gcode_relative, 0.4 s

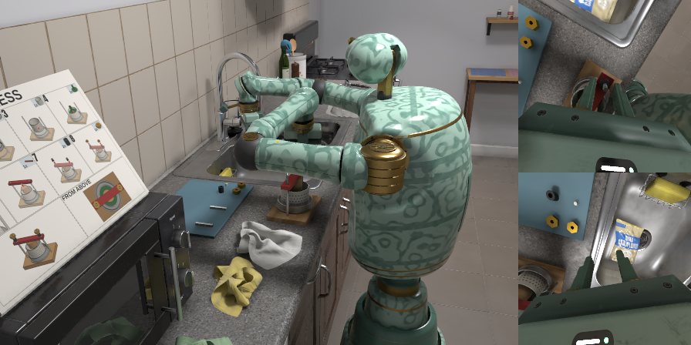R 518 -261 137, -1 0 -100, 44 -90 0, 41. L 313 -120 147, 6 -25 -97, -98 -20 -1, 30. Base. Camera 59 1314 726, 24 -89 -39, -97 -25 -4

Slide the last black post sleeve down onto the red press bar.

T2 G91 G1 X14.7 Y1.4 Z41.2
